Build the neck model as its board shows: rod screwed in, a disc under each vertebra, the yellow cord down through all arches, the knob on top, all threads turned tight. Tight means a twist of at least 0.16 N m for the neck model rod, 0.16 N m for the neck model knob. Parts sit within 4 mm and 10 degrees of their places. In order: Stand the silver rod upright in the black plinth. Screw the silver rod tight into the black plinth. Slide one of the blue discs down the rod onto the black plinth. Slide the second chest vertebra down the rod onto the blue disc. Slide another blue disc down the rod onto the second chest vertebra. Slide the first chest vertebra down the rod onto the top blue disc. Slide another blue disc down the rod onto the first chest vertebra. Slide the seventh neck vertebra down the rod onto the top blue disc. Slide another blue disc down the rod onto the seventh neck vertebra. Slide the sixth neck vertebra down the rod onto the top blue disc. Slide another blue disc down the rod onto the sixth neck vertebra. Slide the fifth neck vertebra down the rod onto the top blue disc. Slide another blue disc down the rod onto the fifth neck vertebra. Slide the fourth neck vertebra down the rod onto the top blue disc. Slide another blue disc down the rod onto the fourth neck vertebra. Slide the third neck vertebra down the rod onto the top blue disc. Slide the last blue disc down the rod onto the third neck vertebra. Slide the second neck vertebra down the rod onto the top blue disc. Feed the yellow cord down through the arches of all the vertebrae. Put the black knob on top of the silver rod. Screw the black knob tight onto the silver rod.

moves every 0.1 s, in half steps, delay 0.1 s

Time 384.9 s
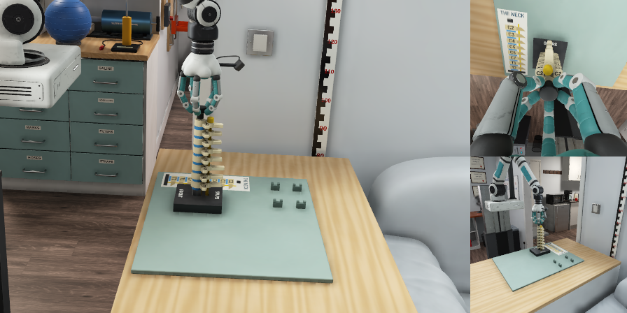C521 R482630682500600500435500424030t500475646i523493647m513518646r488518646l478494646e420492653

R498498500500408500500m504505500r496505500
R498498498500400500500t500498501i504498500m504505501
R498498498500396500500i501499500m502502501
R498498496502396500500
R498498498502396500500
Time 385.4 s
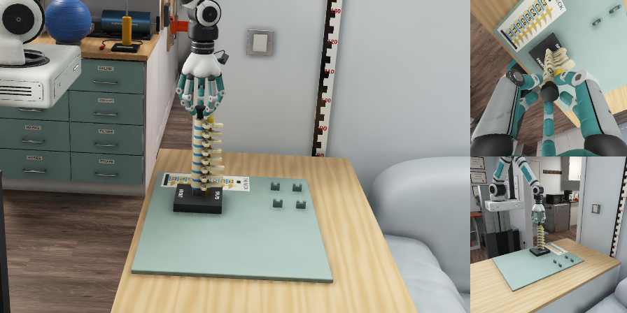C521 R482630682500600500520500402040t500472647i527491646m517523647r484522646l473492646e420492653

R498498498500396500500
R498498498500396500500m499500500
R498498498500396500500t500500499
R498498498502396500500
R498498498502396500500
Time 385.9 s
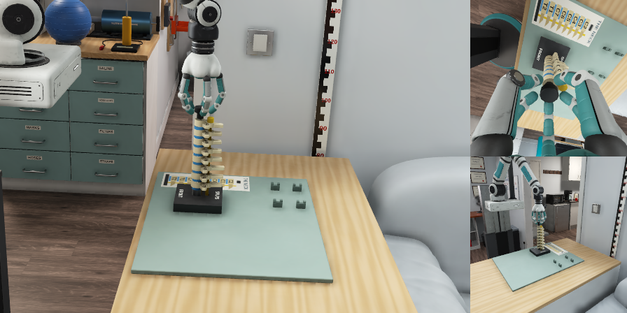C521 R482630682500600500592500462040t500472646i527491646m516523647r484523646l473492646e420492653

R498498496500396498500
R498498496500396498500
R496498498500396500500
R498498498500396500500
R498498498500396500500
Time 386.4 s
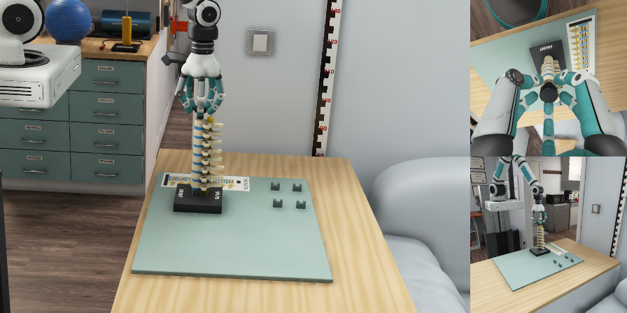C521 R482630682500600500584500554040t500472646i527491646m516523647r484523646l473492646e420492653

R498498498500396500500
R498498498500396500500
R498498498500396500500
R498498498500396500500
R498498498500396498500
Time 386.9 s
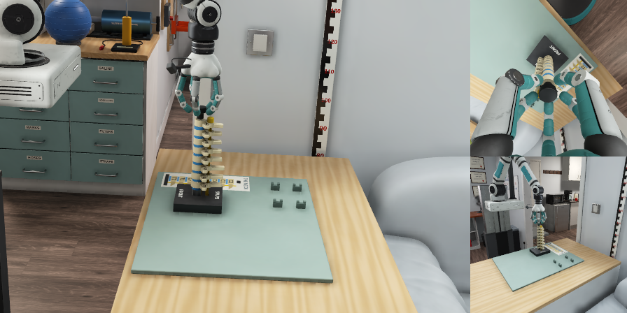C521 R482630682500600500503500600040t500472646i527491646m516523647r484523646l473492646e420492653

R498498498500396498500
R496498498500396500500
R496498498500396500500
R498498498500396500500
R498498498500396500500
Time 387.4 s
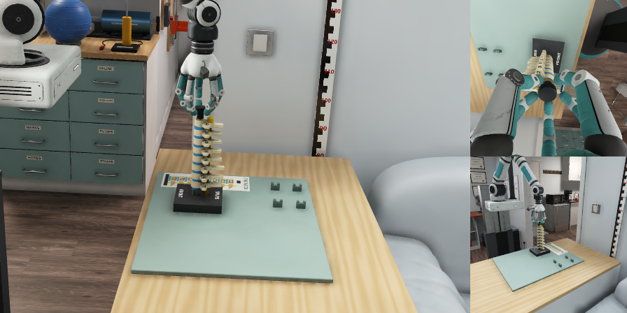C521 R482630682500600500419500559040t500472646i527491646m516523647r484523646l473492646e420492653

R498498498502398500500
R498498498502402500500
R498498496500416500500
R498498496500438500500
R498498498500468500500
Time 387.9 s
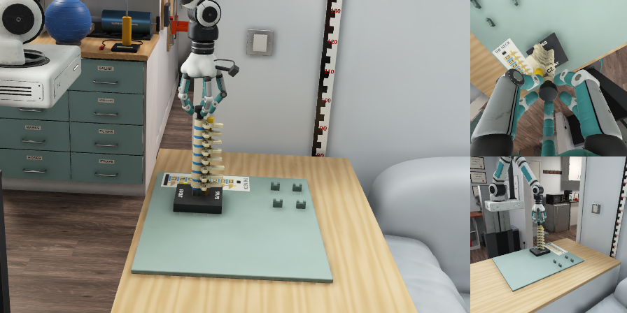C521 R482630682500600500402500482040t500472646i527491646m516523647r484523646l473492646e420492653

hold
hold
R498498498500504498500m500499500l501500500
R498498498500510498500t500504500i497502500m498496500r502497500l504501500
R498498498500522500500i496502500m497496500
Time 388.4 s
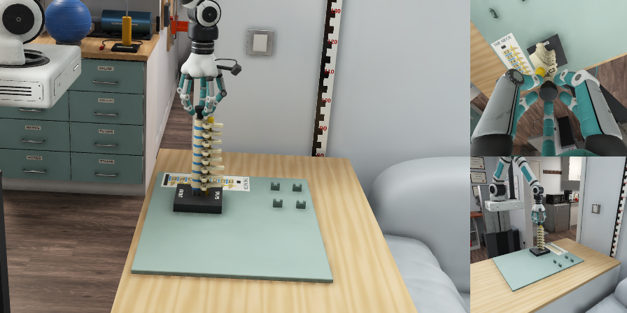C521 R482630682500600500402500481039t500472646i526491646m516522647r484522646l474492646e420492653

R498498498500536500500t500504500m497496500r503496500l504501500
R498498498502556500500t500504500i496501500m497496500r503496500l505501500
R496498498502574500500t500504500i496501500m497495500r503496500
R496498496500588500500t500499500i496501500m497495500r503496500l505501500
R496498498500598500500i500501500m499499499r503496500l501500500
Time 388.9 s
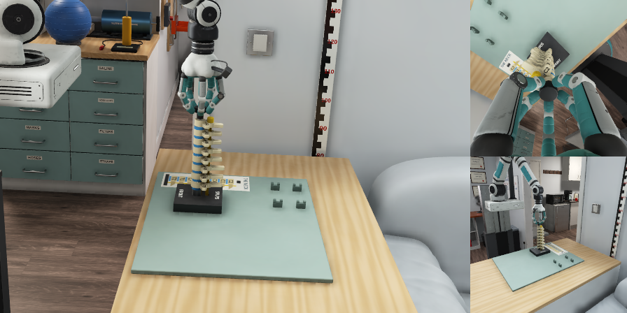C521 R482630682500600500407500537028t500476647i522492647m513517648r488517647l479493647e420492653

R498500498500604500500t500503499i497502499m497497498r501498499l504501498
R498500496500606500500t500509497i492504496m494493495r504494496l509503495
R498500496500604502500t500513495i486505493m491489493r507490493l515504492
R496498496500604502500t500512494i485504492m490487491r508487491l517503491
R496498498500604500500
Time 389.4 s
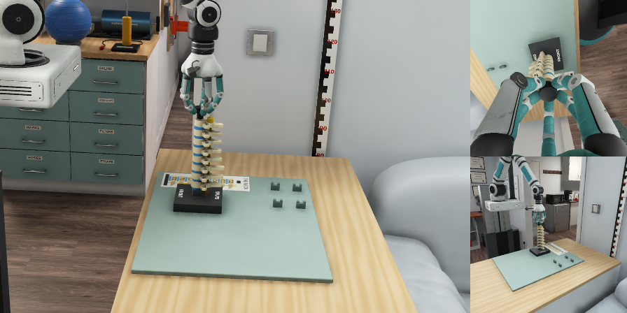C521 R482631682500600500478500597026t500478646i520494646m512516647r489517646l479495647e420492653

R496498498500604500500t500511495r508487492
R496498496500606500500m491487492
R496498496500606500500i487503493
R494498496500604500500
R494498496500604502500
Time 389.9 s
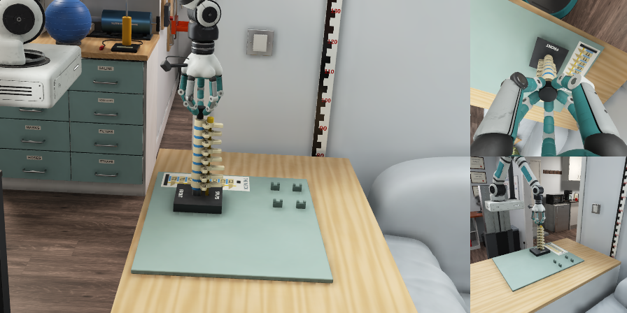C521 R483631682501600500568500573025t500478646i520494646m511516646r489517646l479495646e420492653

R494498496500606502500
R494498498500606500500l517501491
R494498498500604500500
R494498498502604500500
R494498498502604500500
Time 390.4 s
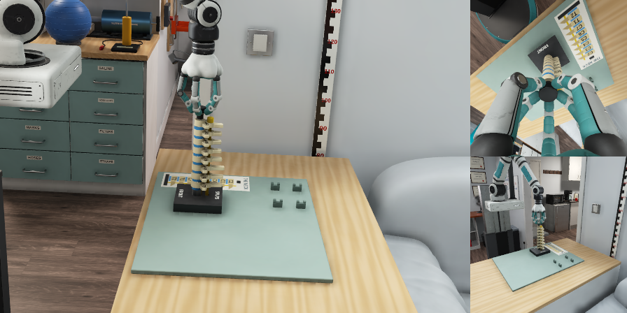C521 R483631682500600500599500485025t500478646i520494646m512516647r489517646l479495646e420492653

R494498498500604500500
R494498498500606502500
R494498500500606502500
R494498500500604500500i486502493r507486492l517501492
R494498500500604500500
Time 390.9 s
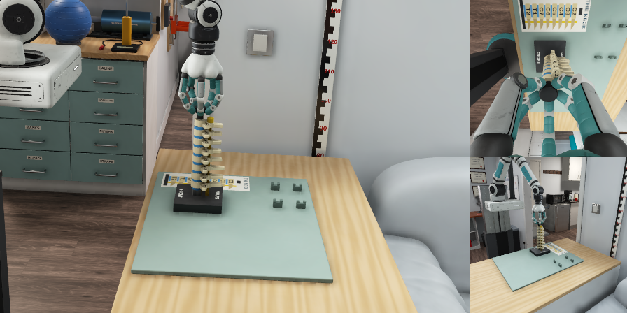C521 R483631682500600500543500410025t500478646i520494646m512516647r489517646l480495646e420492653

R494498500500604500500
R496498500500606500500
R496498500500606500500m491488493r506487493
R496498500500604500500
R496498500500594500500
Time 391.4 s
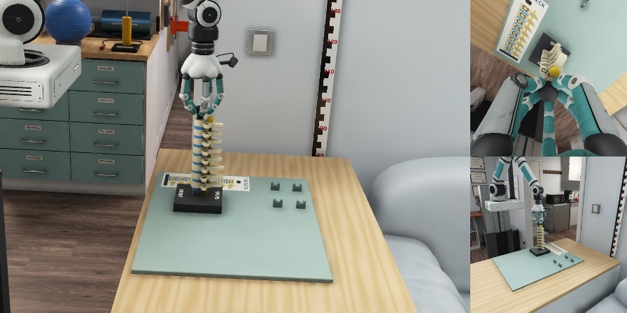C521 R482631682500600500449500414025t500478647i521494646m512516647r489516646l480494646e420492653

R496498500500580500500
R496498500502554500500
hold
R498498500500504500500
hold
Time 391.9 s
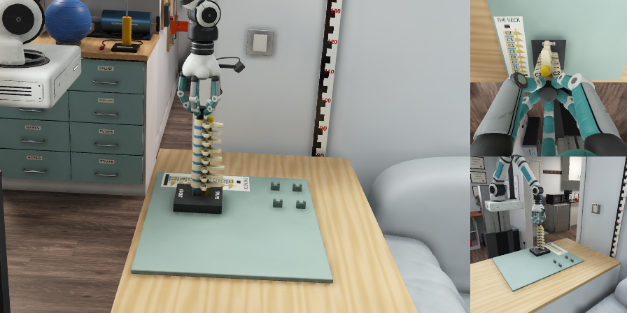C521 R482631682500600500419500441025t500477647i521493646m512516647r489516646l480494646e420492653

hold
Ri486502493m492489493r505488493
R498498500500496500500t500505497i493501497m496495497r503494497l508501496
R498498500500494500500t500499500i500500501m500500501r501500500l501500500
R498498500500490500500i501500500m500501500r500501500l499500500
R498498500502482500500m500501500r499501500l499500500
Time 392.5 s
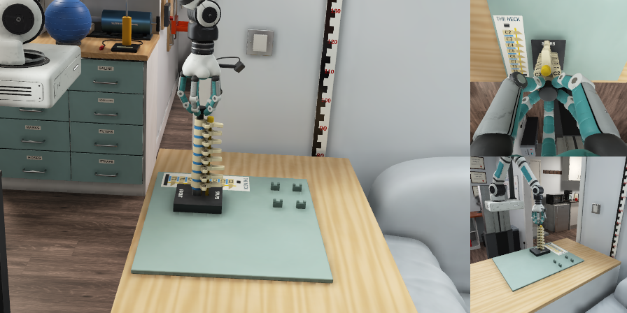C521 R482631682500600500421500438028t500476647i522493647m513517648r489517647l479494647e420492653

R498498500502462500500t500499500i500499499m500500499
R498498498500442500500i500499499m501501499r499501499l498499499
R498498498500420500500t500495500i504497499m504504499r497504500l495498500
R498498498500404500500t500496500m505505499r496505500
R498498498502396500500t500498500i504498500
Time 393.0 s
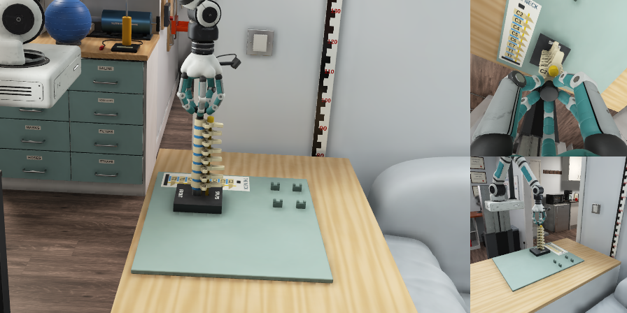C521 R482631682500600500470500405036t500472647i526492646m515521646r486520646l475492646e420492653

R498498498502396500500i501500500m501502500
R498498496500396498500i500500501
R498498498500396498500
R498498498500396500500
R498498498500396500500
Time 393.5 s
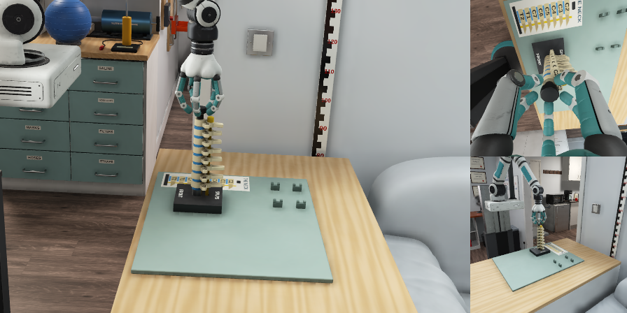C521 R482631682500600500554500416040t500472647i527491647m517523646r484523646l474492647e420492653

R498498498500396500500
R498498498500396500500
R498498498500396500500
R498498498500396500500
R498498498500396500500
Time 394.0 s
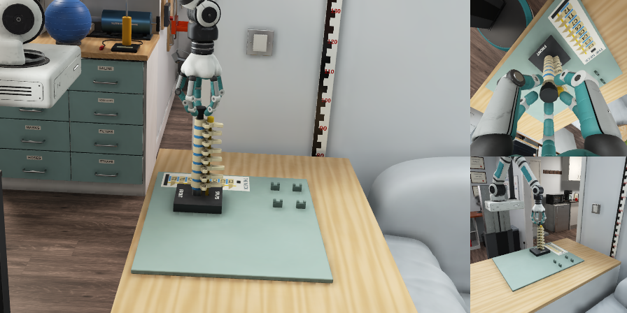C521 R482631682500600500600500506040t500472647i527491647m517523646r484523646l474492647e420492653

R498498498500396500500
R498498498500396500500
R498498496500396500500
R498498496500396500500
R498498498500396500500
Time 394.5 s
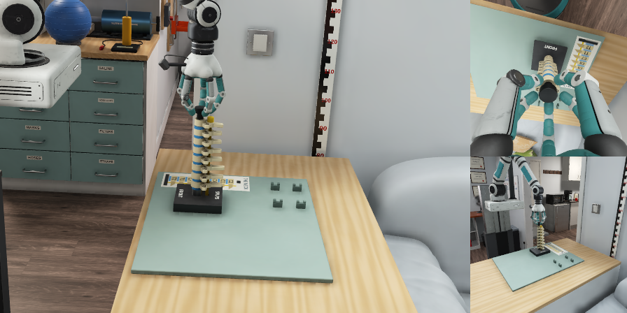C521 R482631682500600500551500586040t500472647i527491647m517523646r484523646l474492647e420492653

R498498498500396500500
R496498498500396500500
R496498498500396500500
R498498498500396500500
R498498498500396500500
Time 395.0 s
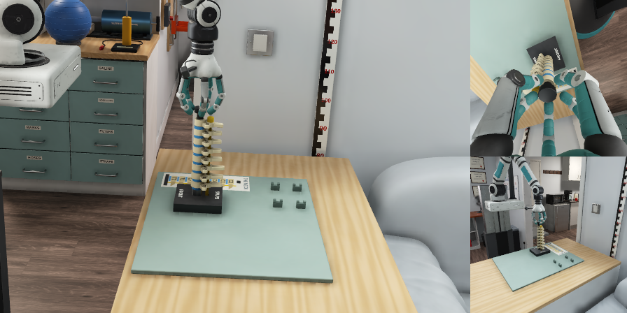C521 R482631682500600500458500591040t500472647i527491647m517523646r484523646l474492647e420492653

R498498498502396500500
R498498498502396500500
R498498498500396498500
R498498498500396498500
R498498498500408500500
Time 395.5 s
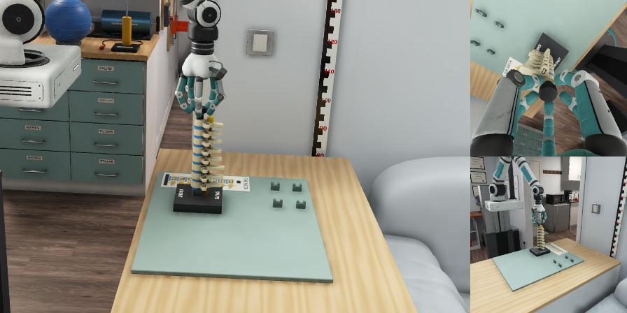C521 R482631682500600500401500517040t500472647i527491647m517523646r484523646l474492647e420492653

R498498496500424500500
R498498498500450500500
hold
R498498498500496500500
hold
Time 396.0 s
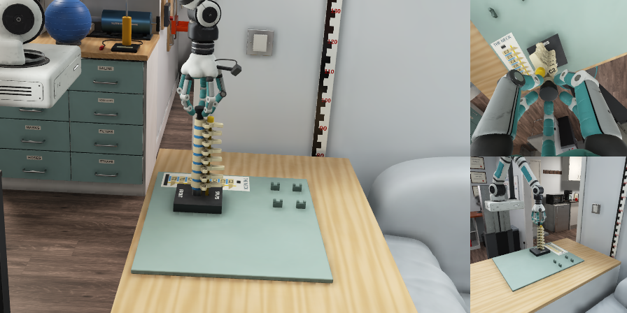C521 R482631682500600500402500478040t500472647i527491647m517523646r484523646l474492647e420492653

Rt500501500i499501500l501500500
R498498498502504500500t500505500i495502500m498497501r502497501l504501500
R498498498502506500500t500506500l505501500
R496498498500516500500t500506500i494502500m497496500r503496500l505502500
R496498498500530500500i494502500m496495500r504495500l505502500
R496498498500550500500t500500499i499500499m496495499r504495499l505502499
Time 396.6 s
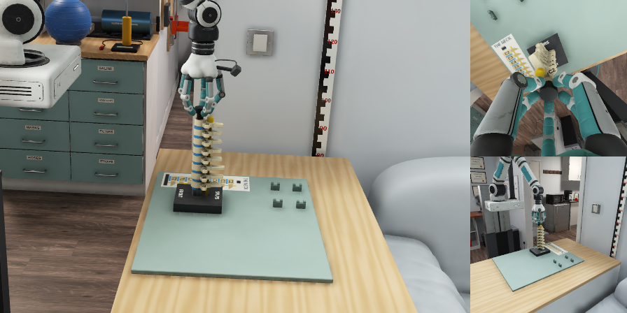C521 R482631682500600500401500487032t500477647i523493647m514520647r486520647l478493647e420492653

R496498496500570500500m497495500r503495500l505502500
R496500496500586500500t500503499i496502498m499498499r501498499l502500499
R498500496500596500500t500508497i490504496m496495496r504495496l508502496
R498500496500602500500t500513495i485506493m492491493r507490493l514504492
R496498498500604500500t500514493i483506491m490488491r509487491l518504490
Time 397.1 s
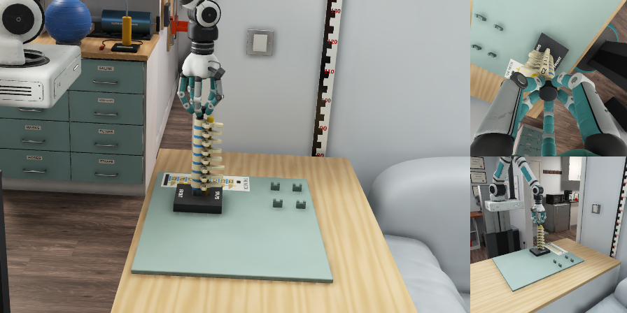C521 R482631682500600501418500557027t500477647i521493647m513517647r488517647l479494647e420492653

R496498498500604500500t500513494i484505492
R496498498500604502500m491487492
R496498498500606502500r509487492l517503491
R496498498500606500500i484504492
R496498498500604500500
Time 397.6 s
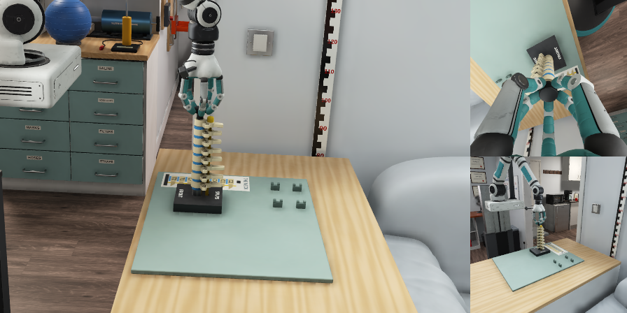C521 R483631682500600500491500600026t500479647i520494647m512517646r488517646l480494647e420492653

R496498498500604500500
R496498498500604502500
R494498498502604500500
R494498498502606500500
R494498498500606500500
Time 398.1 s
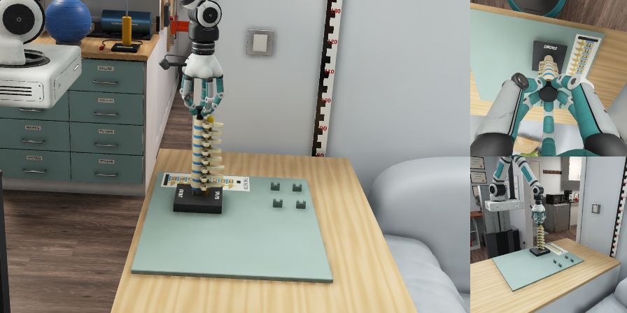C521 R483631682500600500577500564026t500479647i520494647m512517646r488517646l480494647e420492653

R496498498500604502500i484503493
R496498498500604500500
R494498498500604500500
R494498498502604500500
R496498498502606500500i484502492r509486491l518502490
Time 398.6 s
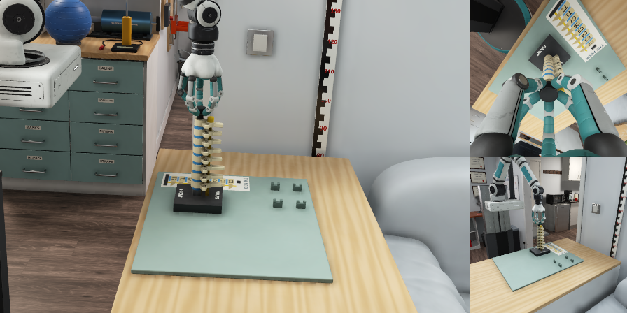C521 R483631682500600500596500472026t500479647i520494647m512517646r488517647l480495647e420492653

R496498500500606500500
R496498500500604502500
R496498500500604500500
R496498498500604500500
R496498500500604500500
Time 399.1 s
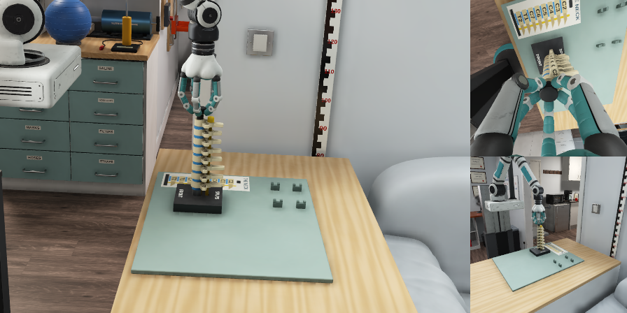C521 R482631682500600500521500402026t500479647i520493647m512517646r489517646l480495646e420492653

R496498500500606500500
R496498498500606500500
R496498498500598500500
R496498498500584500500i484503492m490488493r508486492
R496498498502562500500
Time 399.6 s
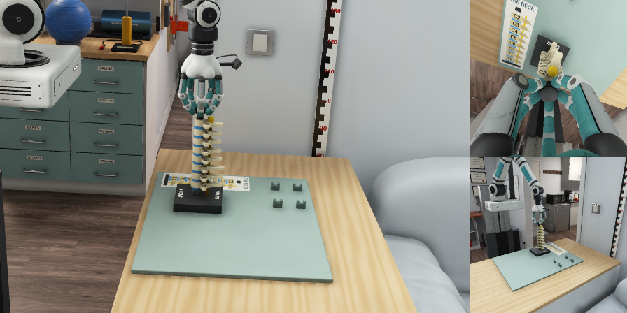C521 R482631682500600500434500425026t500479647i520493647m512517646r489517646l480494646e420492653

R496498498502532502500
R496498498500510502500
hold
hold
R496498500500496500500t500508497i490502496m494493496r505492496l511502495
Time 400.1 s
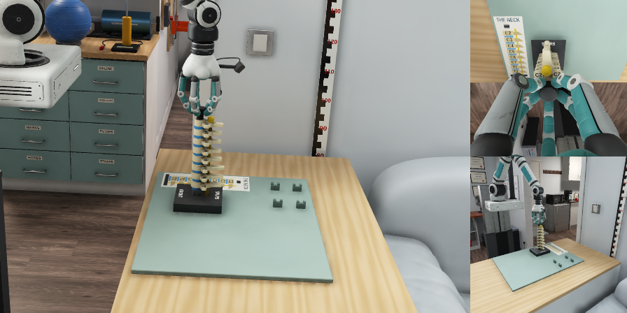C521 R482631682500600500419500441025t500478647i520493647m512517647r488516646l480494646e420492653

R498498500500492500500t500501499i498500499m499499499r501499499l502500499
R498498498502490500500t500499500i501500500m500501500r500501500l499500500
R496498498502484500500r500501500
R496498498500464500500t500499500i500499500m501500500r500501500l499500500
R498500500500440500500i500499500m501500500r499501500
